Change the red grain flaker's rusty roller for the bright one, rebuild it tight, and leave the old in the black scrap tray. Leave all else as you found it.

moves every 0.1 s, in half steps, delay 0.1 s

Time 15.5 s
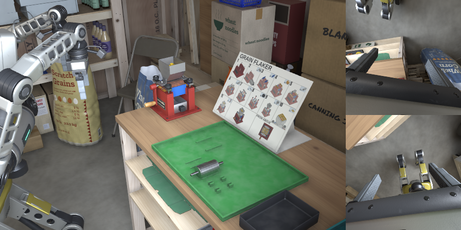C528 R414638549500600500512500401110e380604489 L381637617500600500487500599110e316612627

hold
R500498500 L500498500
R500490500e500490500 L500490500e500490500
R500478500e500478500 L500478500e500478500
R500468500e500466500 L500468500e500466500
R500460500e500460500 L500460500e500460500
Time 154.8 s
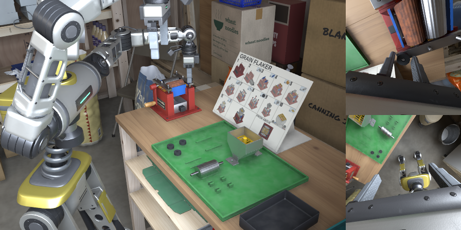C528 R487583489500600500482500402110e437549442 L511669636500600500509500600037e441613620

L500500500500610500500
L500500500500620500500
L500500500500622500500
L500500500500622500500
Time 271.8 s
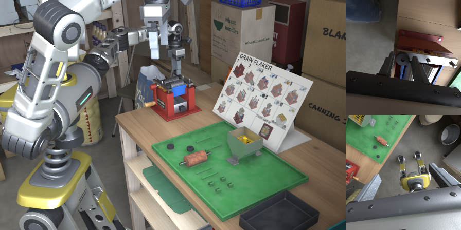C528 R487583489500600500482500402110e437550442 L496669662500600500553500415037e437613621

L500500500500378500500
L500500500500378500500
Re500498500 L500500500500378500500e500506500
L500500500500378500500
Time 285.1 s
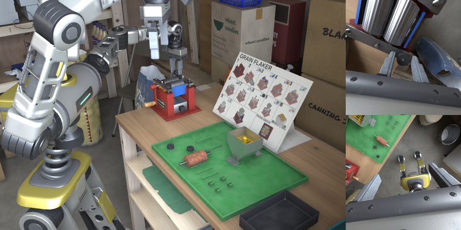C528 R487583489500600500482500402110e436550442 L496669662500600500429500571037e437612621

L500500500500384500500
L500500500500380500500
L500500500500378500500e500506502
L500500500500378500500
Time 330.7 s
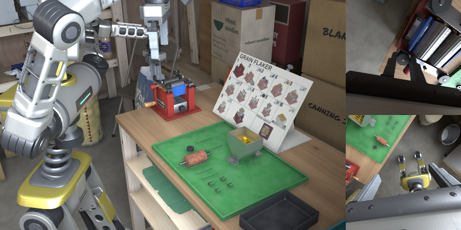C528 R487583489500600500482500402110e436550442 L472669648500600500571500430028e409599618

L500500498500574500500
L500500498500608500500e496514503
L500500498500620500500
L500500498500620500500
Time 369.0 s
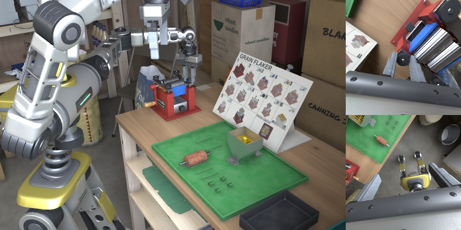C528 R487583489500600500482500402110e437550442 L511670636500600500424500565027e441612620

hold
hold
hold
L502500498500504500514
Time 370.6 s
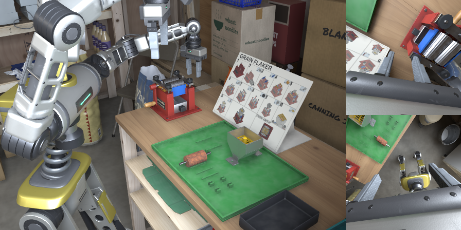C528 R487583489500600500482500402110e437550442 L517658623500600500425500566041e448623618

L554508384500458500500e562516469
L552510384500458500500e561506467
L552510384500458500500e563500463
L552512384498458500500e566500457
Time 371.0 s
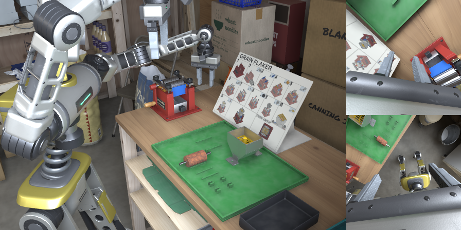C528 R487583489500600500482500402110e437550442 L528660598500600500408500540041e461628611

L552512384498458498500e565494453
L552510386500458498500e566496444
L552510386500456500500e564496437
L552512384498456500500e565494428
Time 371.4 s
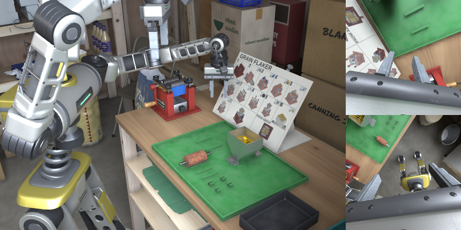C528 R487583489500600500482500402110e437550442 L539662573500600500400500510041e476628600

L552510384500458498500
L550510388500458498500
L549512391500460500500
L543522406500462500500
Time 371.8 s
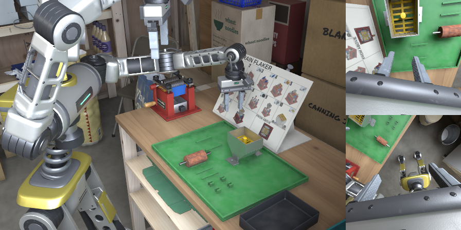C528 R487583489500600500482500402110e436550442 L550664548500600500402500478041e489627583

L531534430500466498500
L517538459500472498500
L509534482500482498500
L503522495
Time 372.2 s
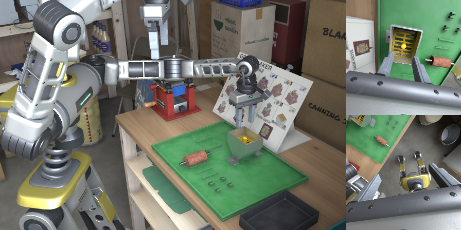C528 R487583489500600500482500402110e437550442 L556670533500600500411500454041e495628568

L500510502500498500500
hold
hold
hold
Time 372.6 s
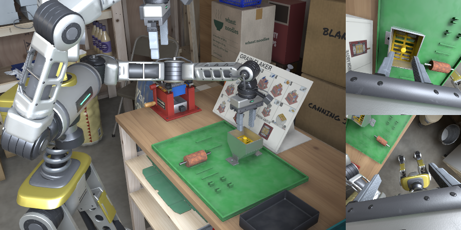C528 R487583489500600500482500402110e437550442 L557673532500600500413500451041e495629567

L500500500500500500540
L500500500500500500540
L500500500500500500540
L500500500500500500528
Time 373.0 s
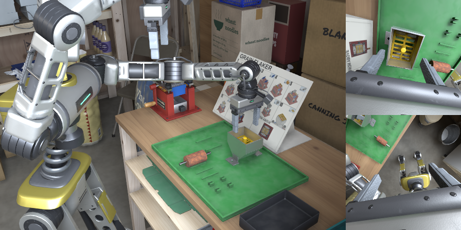C528 R487583489500600500482500402110e437550442 L557673532500600500413500451081e495629567

hold
hold
L500504500
L500512500
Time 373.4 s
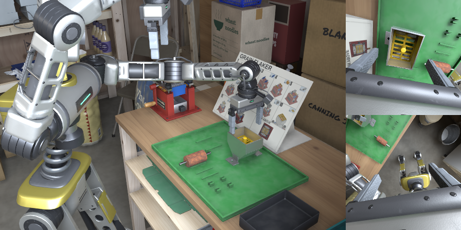C528 R487583489500600500482500402110e437550442 L557673532500600500413500451109e495629567

L500528500
L500544500
L500552500
L500552500
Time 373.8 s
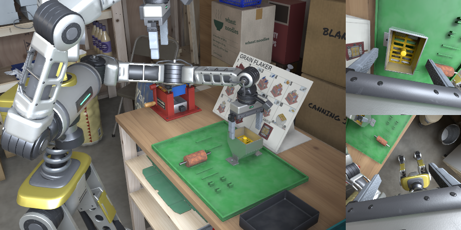C528 R487583489500600500482500402110e437550442 L557680532500600500413500451109e495632567

L500542500
L500528500
L500514500
hold
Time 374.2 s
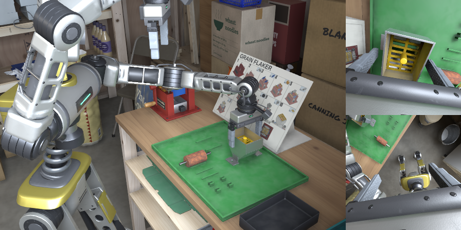C528 R487583489500600500482500402110e437550442 L557688532500600500413500451109e494635567

hold
hold
L500500500500500500460
L500500500500500500460
L500500500500500500460
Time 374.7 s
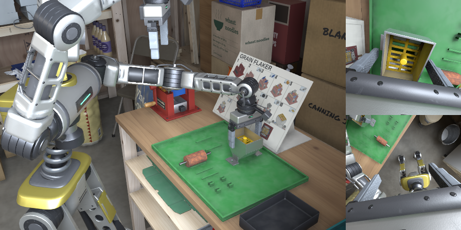C528 R487583489500600500482500402110e437550442 L557688532500600500413500451091e494636567

L500500500500500500460
L500500500500500500490
L500500500500500500490
L500492500500500500490
L500478500
L500454500
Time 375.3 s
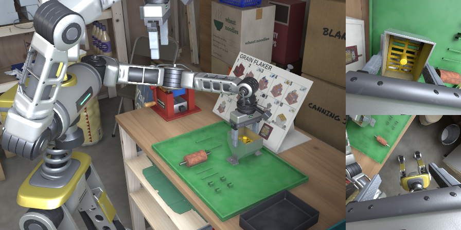C528 R487583489500600500482500402110e437550442 L557688532500600500413500451080e494636567

L498426502
L487410516
L468412542
L449430569
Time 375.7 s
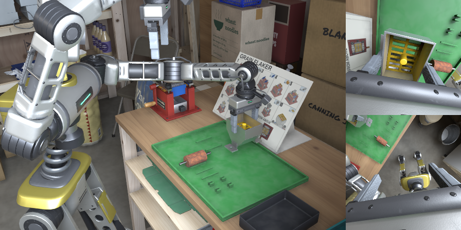C528 R487583489500600500482500402110e437550442 L555672535500600500413500451080e494630570

L434448590e450482604
L423464600e437486608
L420468603e428488601
L420468603e422482592
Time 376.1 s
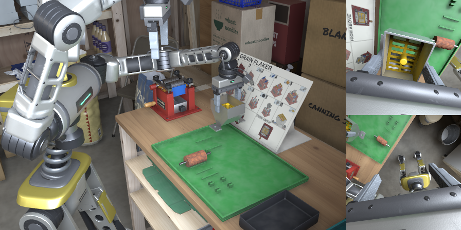C528 R487583489500600500482500402110e437550442 L541662554501600500413501451080e485626590

L422468602e413478585
L422468602e407478576
L422468602e402480567
L422470602
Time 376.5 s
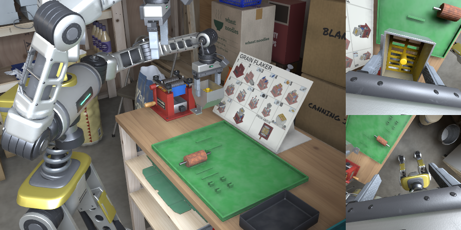C528 R487583489500600500482500402110e437550442 L524655576501600500413501451080e467622608

L422468604
L422470606
L427472607
L435478610
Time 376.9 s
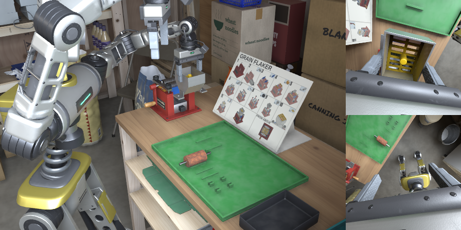C528 R487583489500600500482500402110e437550442 L508649598500600500413500451080e446616619

L444482617500498500500
L453490621
L459494620
L467500609
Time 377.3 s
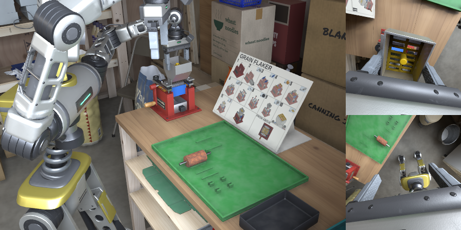C528 R487583489500600500482500402110e437550442 L497646623500600499413500451080e429611622

L475504591
L483508566
L490512538
L495510517
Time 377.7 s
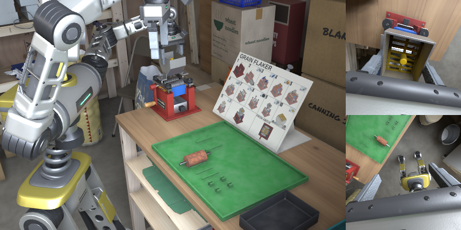C528 R487583489500600500482500402110e437550442 L492647641500600500413500450080e424609622

L499504506
hold
hold
hold
hold
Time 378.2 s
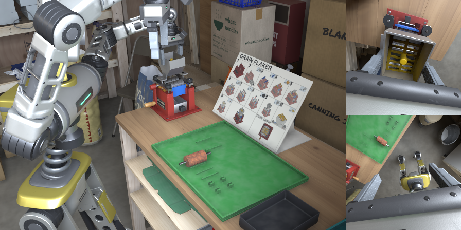C528 R487583489500600500482500402110e437550442 L492648642500600500413500450080e424609622

L498502500
L498508500
L498518500
L500526500
L500524500
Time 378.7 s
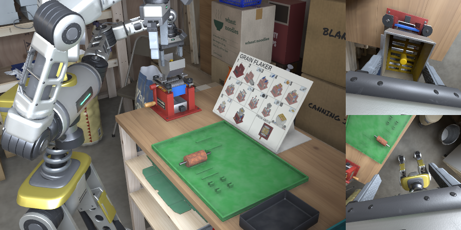C528 R487583489500600500482500402110e437550442 L491650642500600500413500450080e423609621

L500518500
L500508500500502500500
hold
hold
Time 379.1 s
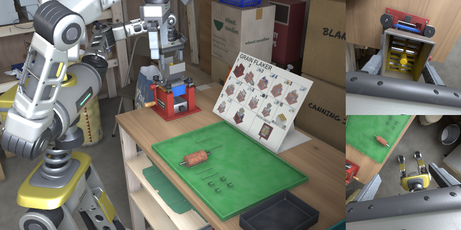C528 R487583489500600500482500402110e437550442 L491654642500600500413500451080e423609621

L500504500500500500516
hold
L500504500
hold
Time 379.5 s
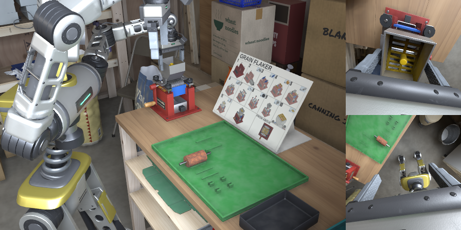C528 R487583489500600500482500402110e437550442 L491654642500600500413500451096e423609621

L500498500
L500488500
L500474500
L499452496e512508502
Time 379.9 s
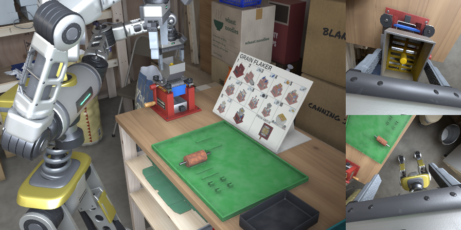C528 R487583489500600500482500402110e437550442 L491653642500600500413500451096e423609621

L500440488500498500500e510508500
L500446464500494500500e504494499
L499464435500492500500e491478497
L501482407500488500500e483464495
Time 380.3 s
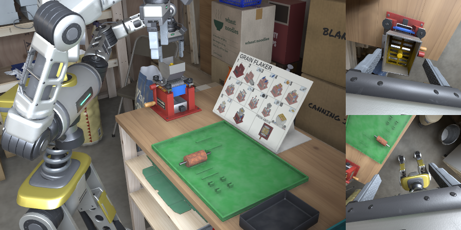C528 R487583489500600500482500402110e437550442 L491642637500600500414500449096e424609621

L501494386500486500500e480454491
L502500376498484500500e491466493
L501504374498484500500
L502510376498484500500
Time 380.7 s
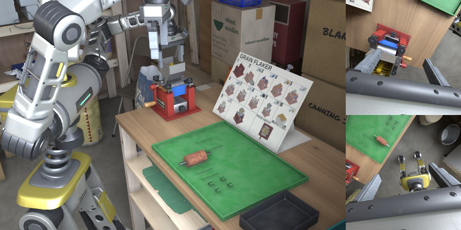C528 R487583489500600500482500402110e437550442 L491640613500600501420500440096e421601620

L502520376498484500500
L502534380498482500500
L503546384498482498500
L503558394498484498500
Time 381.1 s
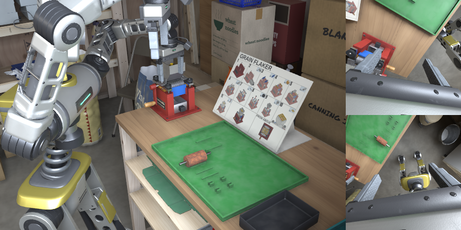C528 R487583489500600500482500402110e437550442 L491646587500600501428500430096e428604621

L502564404498486500500
L501558423498488500500
L500546439498490500500
L499530460498494500500
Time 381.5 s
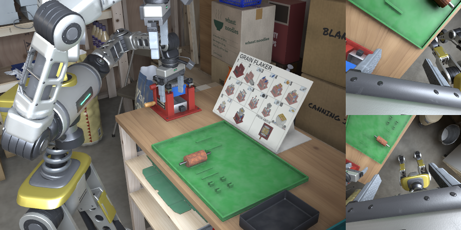C528 R487583489500600500482500402110e437550442 L491658568500600500436500424096e441614620

L500518476500496500500
L500508488
hold
hold
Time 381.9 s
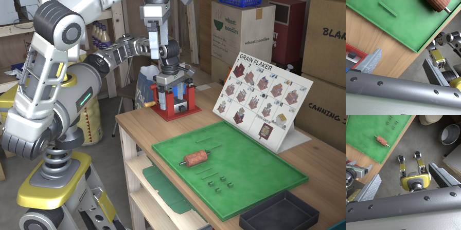C528 R487583489500600500482500402110e437550442 L491661564500600500438500422096e447620619

hold
B500500496
B500500484
B500500467
L502500498 B500500452
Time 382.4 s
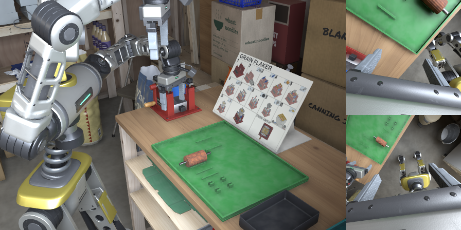C528 R487583487500600500479500402110e436550442 L493661561500600500435500424096e449620618

R499500496 B500500440
L502500498 B500500433
B500500431
R500500500 B500500435
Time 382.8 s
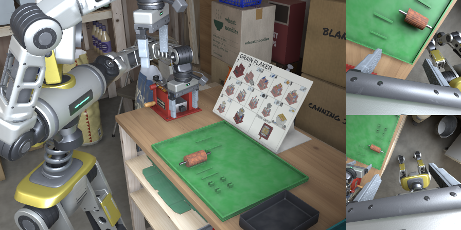C528 R484583471500600500461500408110e426550437 L504661543500600500423500437096e469620608

B500500442
B500500454
B500500469
R500500502 L500500502 B500500486
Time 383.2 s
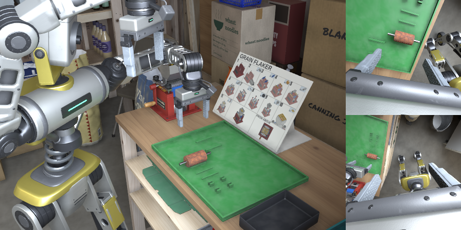C528 R479583458500600500447500415110e415550433 L510661526500600500413500450096e488620594

R501500504 L501500504
L499500504498500500500
hold
hold
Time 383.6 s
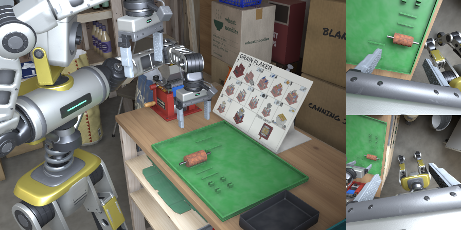C528 R478583458500600500446500416110e414550433 L511661525500600500413500451096e489619593

hold
hold
L500514500
L500530500
L500556500
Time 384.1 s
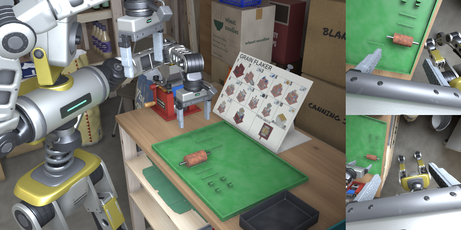C528 R478583457500600500446500416110e414550433 L511662525500600499413500451096e489619593

L500574500
L500580500
L502574500
L502556500
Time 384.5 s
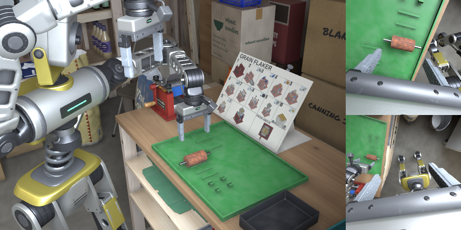C528 R478583457500600500446500416110e414550433 L511677525500600500413499451096e488620594

L500534500
L498514500
L500504500
hold
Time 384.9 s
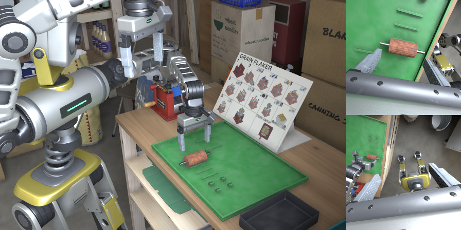C528 R478583457500600500446500416110e414550433 L511685525500600500413500451096e489622594

hold
L500512500
L500526500
L500544502
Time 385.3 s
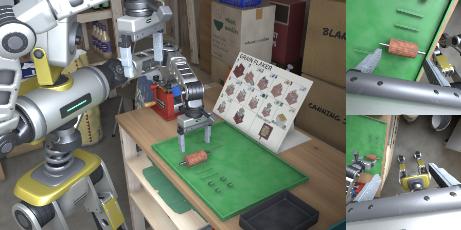C528 R478583457500600500446500416110e414550433 L511687525500600499413500451096e489622593

L500554502502500500500
L500544502
L498528500
L500514500
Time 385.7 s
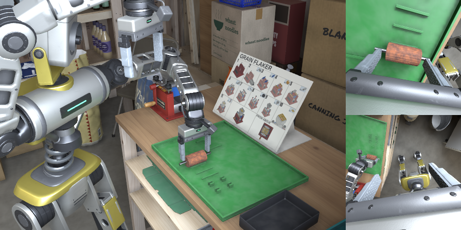C528 R479583457500600500446500416110e414550433 L511696525500600500413500451096e489625592

hold
L500500500
hold
L500500500500500500460
L500500500500500500460
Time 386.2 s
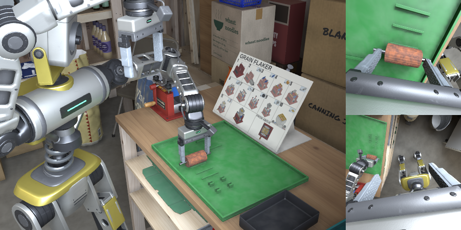C528 R478583457500600500446500416110e414550433 L511697525500600500413500451096e489626592

L500500500500500500460
L500500500500500500490
L500498500500500500490
L500488500498500498490
L500470500497500496500
L504440497495498495500
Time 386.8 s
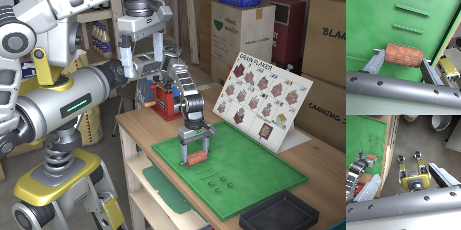C528 R479583457500600500446500416110e414550433 L511697526500600500413500451078e489626593

L507416491494498491500
L520408474492496487500
L535418454492494487500
L557444428490490488500
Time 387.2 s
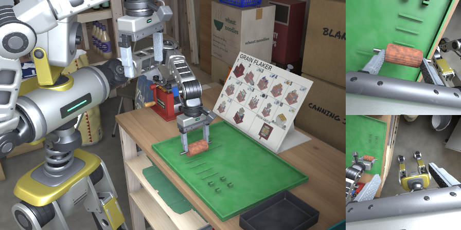C528 R478583458500600500446500416110e414550433 L513683523506600496414503449078e488620594

L572468407488486488500
L578480398488484488500e563578406
L578484396488484486500e557558401
L578486396488484486500e548542401
